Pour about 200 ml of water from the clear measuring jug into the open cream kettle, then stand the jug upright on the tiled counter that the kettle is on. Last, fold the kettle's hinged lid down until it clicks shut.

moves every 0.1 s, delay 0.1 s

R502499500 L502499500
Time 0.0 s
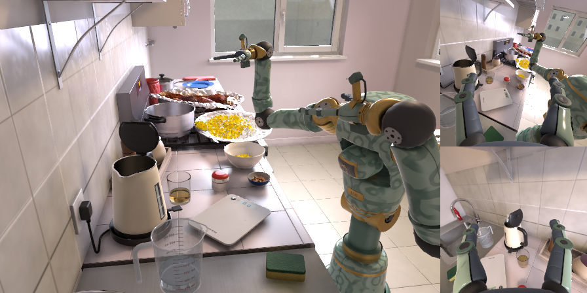C523 R504538520422507437437505578083t500451596i500549597e544597551 L549542400459507591589484542083t500550596i500451597e598592369

R502496500 L502497500
R502489500e503490503 L502490500e499490501
R502481500e505482504 L502481500e499482502
R503476500e505476504 L502475500e499476502
R502473500e504474504 L502474500e498475502
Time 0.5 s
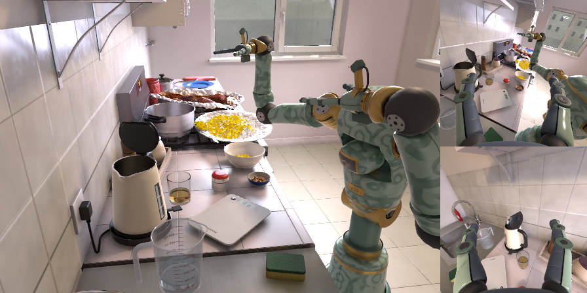C523 R505532520423507437437505578083t500451596i500549597e546592552 L549535400459507591589484542083t500550596i500451597e598588369

R501475500e503476503 L502476500e499476502
R501479500e503479502 L501479500e500478502
R501483499e502484499 L501483500e501482502
R501490499e501491498 L501490500e501489501
hold
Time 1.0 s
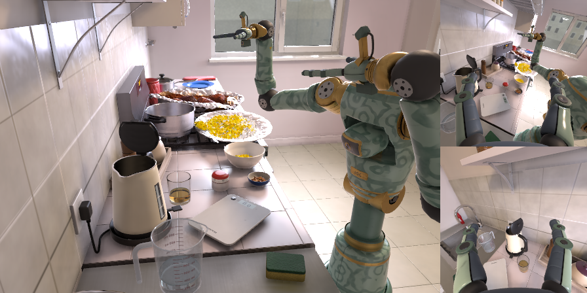C523 R504521520423507437437505578083t500450596i500549597e547580553 L549524400459507591589484542083t500550596i500451597e598575370

R502499500 L502500499
hold
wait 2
Rt500498499i500502499
Rt500491495i500509495
Rt500483489i500517489
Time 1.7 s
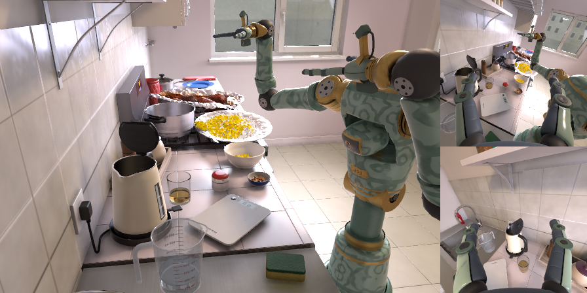C523 R504521520423507437437505578083t500450596i500550597e547579553 L549524399459507591589484542083t500550596i500451597e598575370

Rt500480485i500521485
Rt500484487i500517486
hold
Ri500505495
hold
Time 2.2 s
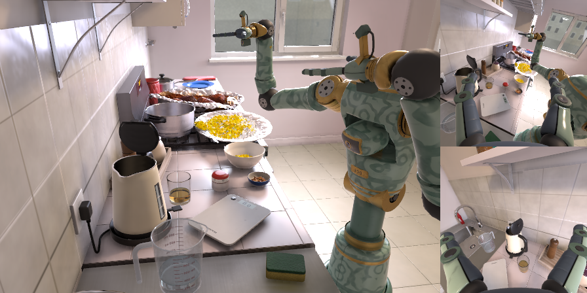C523 R504521520423507437437505578083t500428580i500568584e547579553 L549524399459507591589484542083t500550596i500451597e598575370

hold
Re503499503
Re509498508
Re511496510
Re512496510
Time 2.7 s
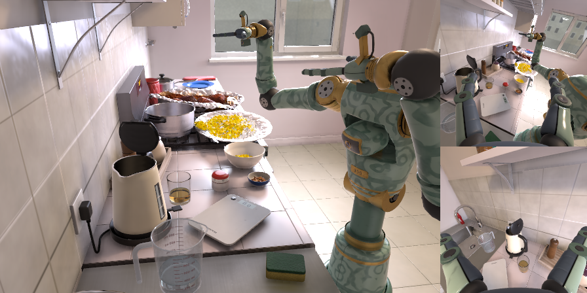C523 R504521520422507437437505578083t500427579i500573579e549579555 L549524399459507591589484542083t500550596i500451597e598575370

Re511496509
Re510496508
R502500498499499500500t500510509i500489509e508497506
R502501496498498500500t500505505i500492508e505501503
R502504492496495500500t500501500i500497502
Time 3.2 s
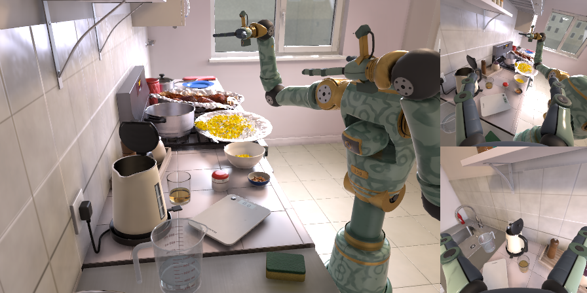C523 R504521520423507437437505577083t500428581i500572581e555577559 L549524399459507591589484542083t500550596i500451597e598575370

R503508486493492499500t500505504i500496503
R503512481490489498500t500501501i500497501
R504516475487485497500t500503502i500495503
R505519471483482496500t500501501
R505521468479481494500i500498502
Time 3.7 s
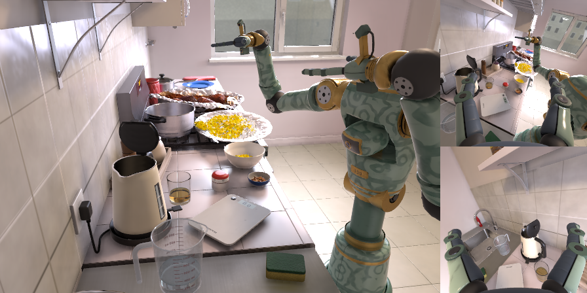C523 R505526511435498424425518563083t500434586i500563588e555585557 L549524399459507591589484542083t500550596i500451597e598575370

R505521467476480493500t500503502
R506521468474481491500t500514507i500474510
R505521469473483489500t500499499i500499500
R504520471473485488500t500499500
R503520474473486487500t500496498
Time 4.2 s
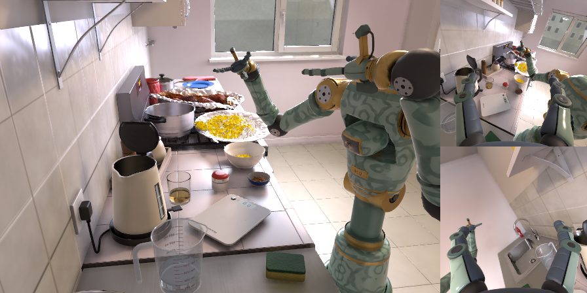C523 R508539492464464414416553513083t500440590i500552594e557609540 L549524399459507591589484542083t500550596i500451597e598575370

R501520476474487485500
R500521476474489483500
R498522477474490481500
R497523478475491480500i500501500
R495524478477492478500
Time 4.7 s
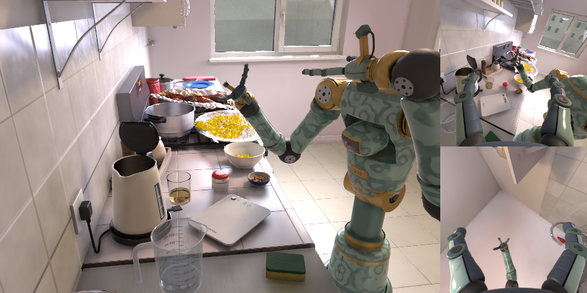C523 R507549480465437430436570468083t500439589i500561589e564622523 L549524399459507591589484542083t500550596i500451597e598575370

R494526477478492476500
R492528477479493475500
R491530476480494474500
R490532475482494473500
R490534474484494472500e498498508
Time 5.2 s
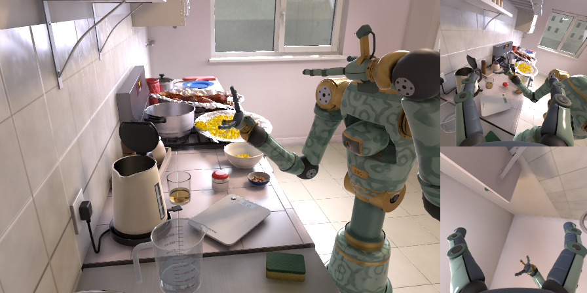C523 R503564467442434452477569432083t500439589i500562589e575629508 L549524399459507591589484542083t500550596i500451597e598575370

R489536473485494471500
R489539471487493470500
R489540469489493469500
R489542467492493468500
R489544465494492468500
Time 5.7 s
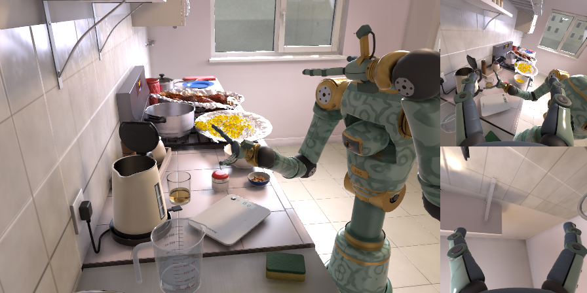C523 R496588448416467457525546415083t500439589i500562589e570627509 L549524399459507591589484542083t500550596i500451597e598575370

R490544464495491469500 L501499502
R491544464496491469500
R493542465498491471500
R494538468499491474500
R495532473500492478500
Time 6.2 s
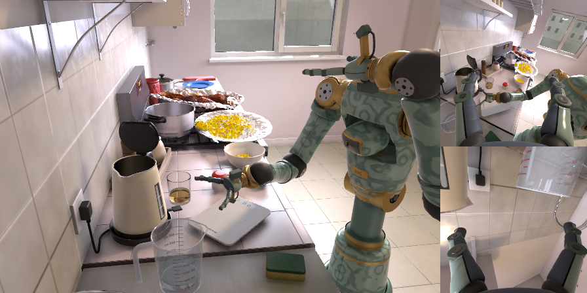C523 R490613428418513444557516420083t500439589i500562589e559623502 L549524399459507591589484542083t500550596i500451597e598575370

R496525479501493483500
R497518484501494487500
R499511490500497492500
R500506496500498496500
R501501499500499498500
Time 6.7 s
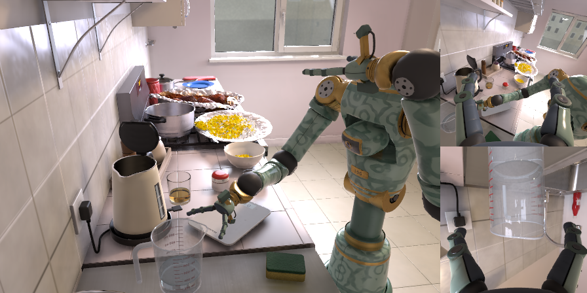C523 R489625418429533437567502425083t500439589i500562589e553619498 L549524399459507591589484542083t500550596i500451597e598575370

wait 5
R501499502
hold
hold
hold
R499501499499500501500
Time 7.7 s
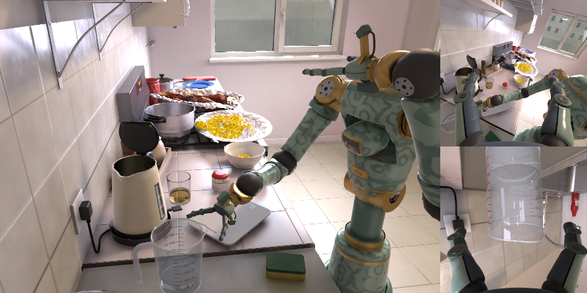C523 R489625418430534437567500426083t500439589i500562589e553619498 L549524399459507591589484542083t500550596i500451597e598575370

R496504497498500502500
R492508493497500503500
R488512490496500504500
R485513487496500505500
R484512487496499505500
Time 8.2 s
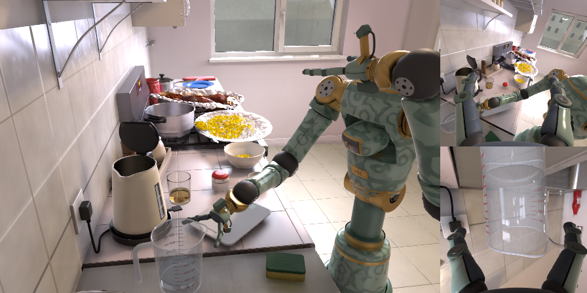C523 R484630414429527435567500426083t500439589i500562589e553618491 L549524399459507591589484542083t500550596i500451597e598575370

R487510488
R489506490499500501500
R492502493
R495501496
R497500498
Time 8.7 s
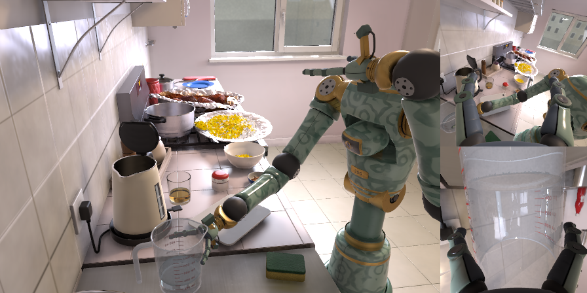C523 R478634408428522434568501427083t500439589i500562589e551615483 L549524399459507591589484542083t500550596i500451597e598575370

R498499499
R499499500
hold
hold
Rt500505503i500495503
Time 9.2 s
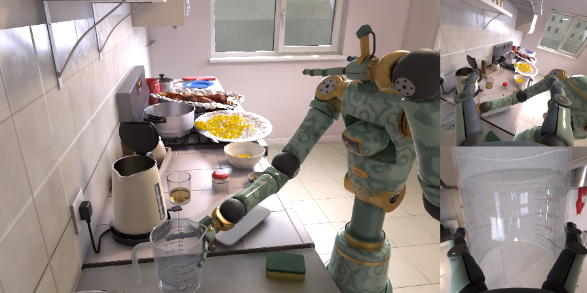C523 R477634407428522434568501427083t500439589i500562589e551613480 L549524399459507591589484542083t500550596i500451597e598575370

hold
Rt500505503i500499500
Rt500504502i500490505
Ri500489506
Rt500503502i500488506
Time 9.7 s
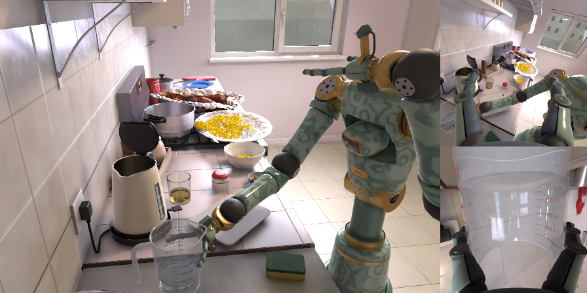C523 R477634407428523434568501427083t500443592i500560590e551613480 L549524399459507591589484542083t500550596i500451597e598575370

Rt500504503i500488506
Rt500507504i500487506
Rt500508504
hold
hold
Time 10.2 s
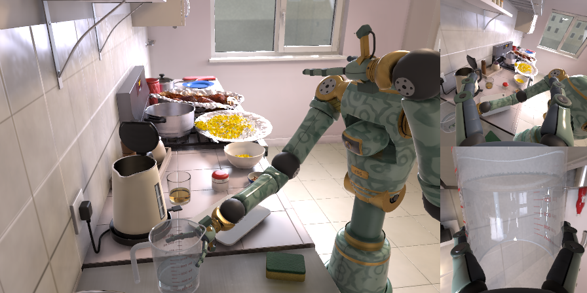C523 R476634407428523434568501427083t500443592i500558591e551613480 L549524399459507591589484542083t500550596i500451597e598575370

R500496501t500508504i500485507
R500493501t500509504i500483507
R499488500499500500500t500510504i500480507
R498483501499501500500t500512505i500479507
R498480502499501500500t500513505i500478507
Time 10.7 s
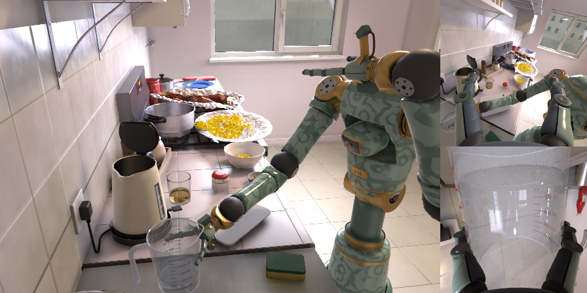C523 R476631406428523434568500426083t500443592i500557592e549612481 L549524399459507591589484542083t500550596i500451597e598575370

R498477503499501500500t500515506i500477507
R497472505498502500500t500516506i500475507
R496468508497504499500t500518506i500473507
R496462511496506498500t500519506i500471507
R495458515494508497500t500520507i500469508
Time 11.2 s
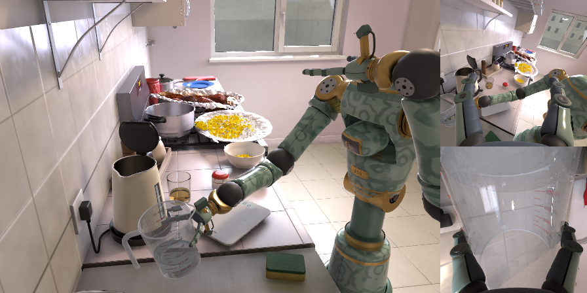C523 R474619408426522436565497424083t500444592i500556592e547611484 L549524399459507591589484542083t500550596i500451597e598575370

R494461520492510496500t500521507i500467507
R493467523490513496500t500523507i500465507e504502494
R493471524489514495500e507502490
R493473523489514495500t500526507i500462506e504499489
R493475522490514495500t500527507i500460506
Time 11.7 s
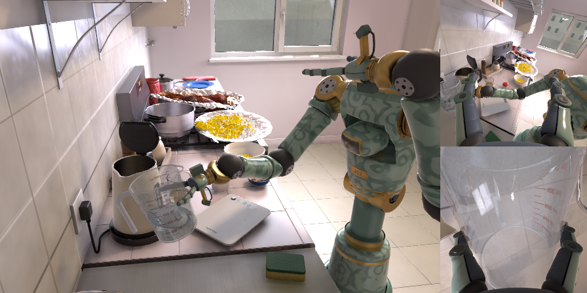C523 R470600418416519450547480414083t500444592i500556593e548612484 L549524399459507591589484542083t500550596i500451597e598575370

R493477520491513496500t500528507i500458505
R495479518492511497500t500529507i500456505
R496482516493509497500t500531507i500455505
R497485513494507497500t500532507i500453504
R498488510495506498500t500533506i500451503
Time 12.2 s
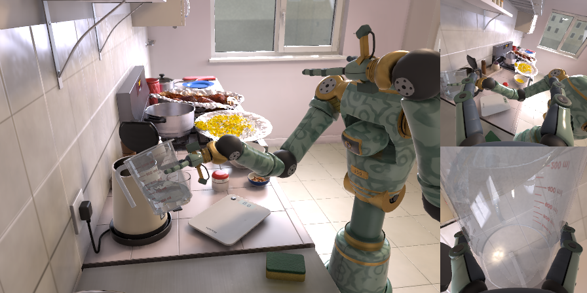C523 R465588429407520468523462410083t500444593i500556593e548610479 L549524399459507591589484542083t500550596i500451597e598575370

R499492507497504499500t500535506i500449502
R499495505498502500500t500536506i500448502
R500497503499501500500t500537506i500446501
Rt500538506i500444500
Rt500540506i500443499
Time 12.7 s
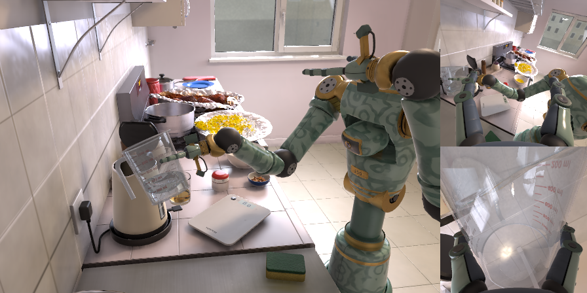C523 R464586431406520472518458411083t500444592i500555593e548609478 L549524399459507591589484542083t500550596i500451597e598575370

Rt500541505i500442498
Rt500543505i500441497
Rt500544504i500439496
Rt500545504i500437495
R501498502t500546503i500436493
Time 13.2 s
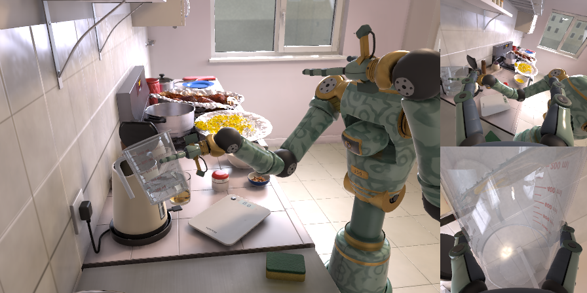C523 R464586431406520472518458411083t500444593i500555593e548609478 L549524399459507591589484542083t500550596i500451597e598575370

Rt500547503i500435492
hold
hold
hold
hold
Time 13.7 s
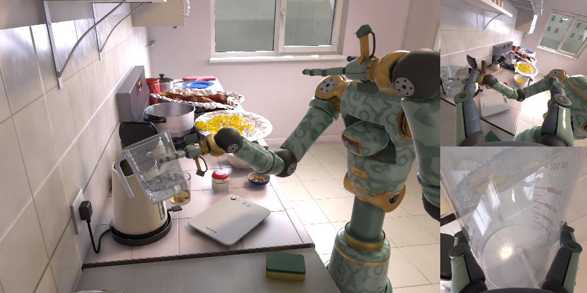C523 R464586431406520472518458411083t500445593i500555593e548609478 L549524399459507591589484542083t500550596i500451597e598575370

hold
hold
hold
hold
hold
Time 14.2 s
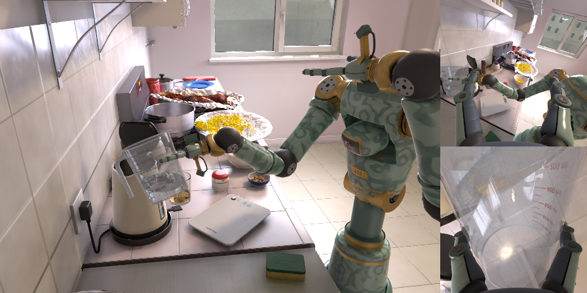C523 R464586431406520472518458411083t500445593i500555593e548609478 L549524399459507591589484542083t500550596i500451597e598575370

hold
hold
hold
hold
hold
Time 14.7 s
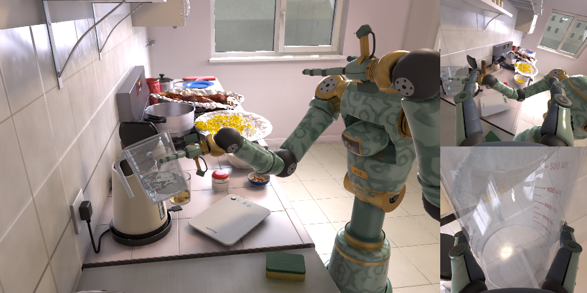C523 R464586431406520472518458411083t500445593i500555593e548609478 L549524399459507591589484542083t500550596i500451597e598575370

hold
hold
R501499502498500500500
R500499503497500499500
R499499504495500499500
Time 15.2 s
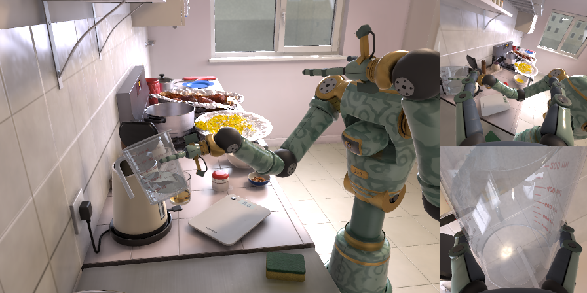C523 R464586431406520472518457411083t500445593i500555593e548609478 L549524399459507591589484542083t500550596i500451597e598575370

R498499505493500499500
R496501506490500498500
R495501508488500498500
R495501509485500498500t500548503i500436493
R494502510483500497500
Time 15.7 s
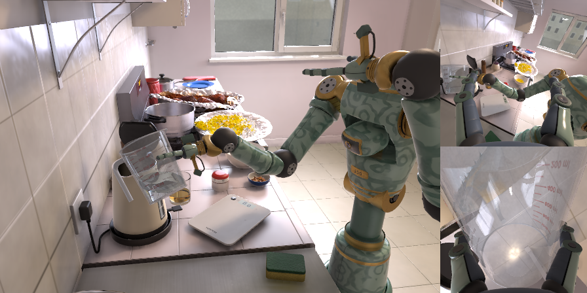C523 R462586433407518469516444419083t500445593i500555593e548610478 L549524399459507591589484542083t500550596i500451597e598575370

R493502510483500497500
R493501510483500497500
R495498509483500497500
R497495508483500497500
R498494506483500497500
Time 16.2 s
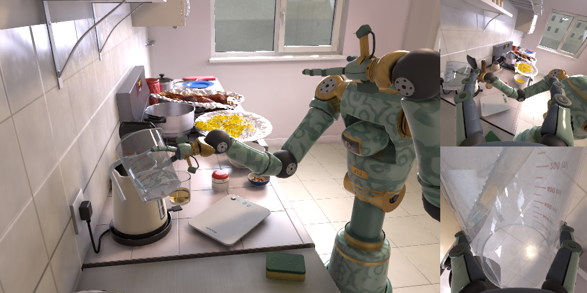C523 R458587438408513463511419443083t500444593i500555593e549611479 L549524399459507591589484542083t500550596i500451597e598575370

R497494504483500497500
R498495503486500498500
R499496503490500498500
R499497503493500499500t500551502i500430488
R500496502494500500500
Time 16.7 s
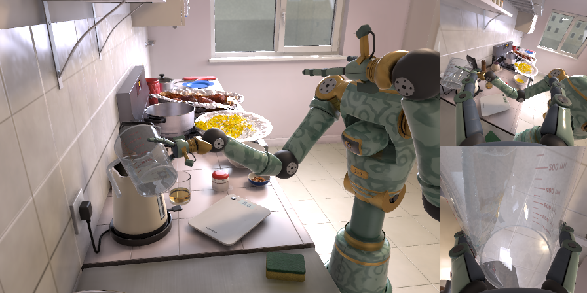C523 R456586440408508461507407465083t500444593i500554593e549610477 L549524399459507591589484542083t500550596i500451597e598575370

R501497502496500499500
R501498502497500499500
R500498502497500500500
R500498502497500500500
R501498502497500500500
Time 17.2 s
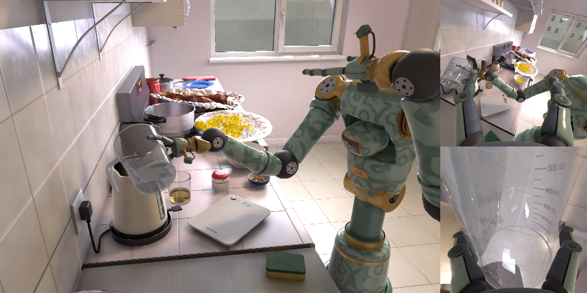C523 R456585440408506460506404471083t500443592i500554593e549610477 L549524399459507591589484542083t500550596i500451597e598575370

R501498502497500500500
R501498502497500500500
R500498502497500499500
R500498502497500499500
R501498502497500500500
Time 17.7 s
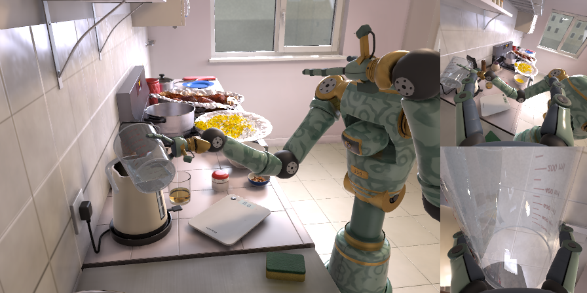C523 R455585440408505460505403476083t500443592i500554593e549610477 L549524399459507591589484542083t500550596i500451597e598575370

R501498502497500500500
R500498502
R500498502497500500500
R501498503497500500500
R501498503497500499500
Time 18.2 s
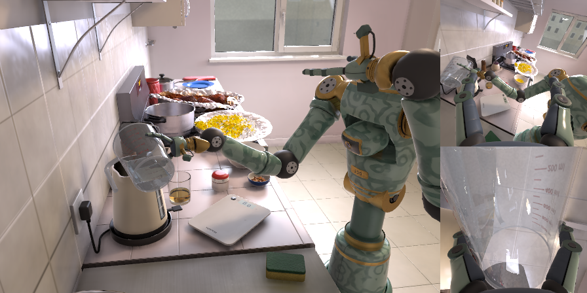C523 R455584441408504460504402480083t500444592i500554593e549610477 L549524399459507591589484542083t500550596i500451597e598575370

R500498502497500499500
R500498502497499500500
R501497502497500500500
hold
hold
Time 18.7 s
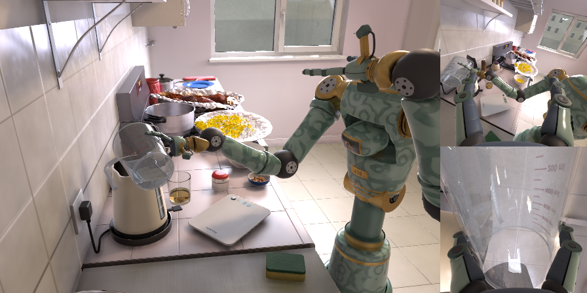C523 R455584441409503460503401486083t500444592i500554593e549609476 L549524399459507591589484542083t500550596i500451597e598575370

hold
hold
hold
hold
R501499501502500501500
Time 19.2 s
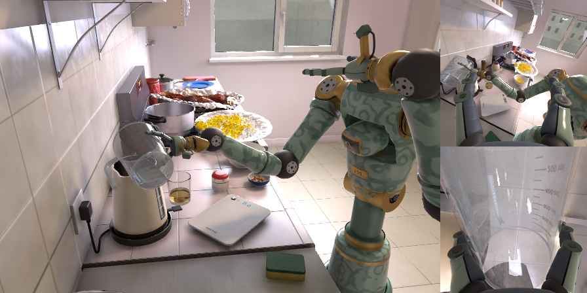C523 R455584441409503460503401486083t500444592i500554593e549609476 L549524399459507591589484542083t500550596i500451597e598575370

R502500500504500501500
R503501499508500501500
R504502499511500502500
R505503499514500503500
R505503498516500503500
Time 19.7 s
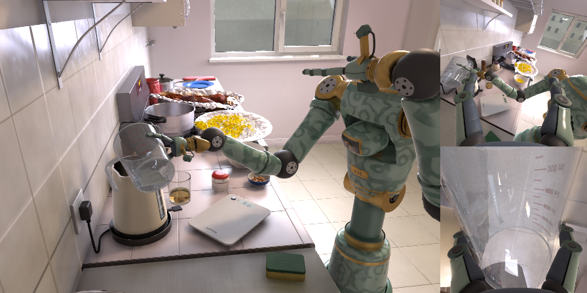C523 R456585440408506460505404474083t500444592i500554593e549610477 L549524399459507591589484542083t500550596i500451597e598575370

R505503498517500503500
R505502498517500504500
R505503497517500504500
R506503496517500503500
R513500493516500503500
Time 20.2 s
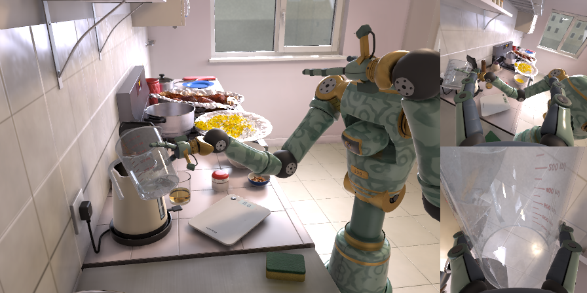C523 R458587438408512463511417445083t500444592i500554593e548611479 L549524399459507591589484542083t500550596i500451597e598575370

R519496491516500503500e507502493
R522494490516500503500
R523494490516500503500
R523495491516500503500
R523495495516501503500
